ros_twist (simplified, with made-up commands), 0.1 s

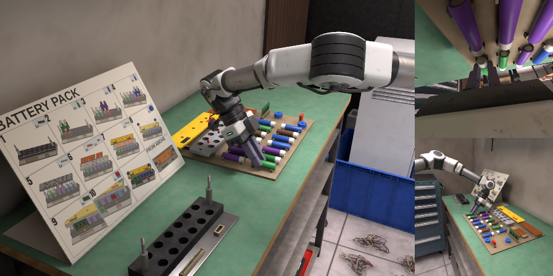R 713 22 30, -56 5 -83, -9 -100 0, 17. Base. Camera 503 918 557, 33 -83 -45, -93 -37 0

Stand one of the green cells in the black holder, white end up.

twist: {linear: {x: 0.000, y: 0.001, z: 0.086}, angular: {x: 0.00, y: 0.00, z: 0.00}}
gripper: {position: 0.009}
cmd_vel: {linear: {x: 0.000, y: 0.000}, angular: {z: 0.00}}
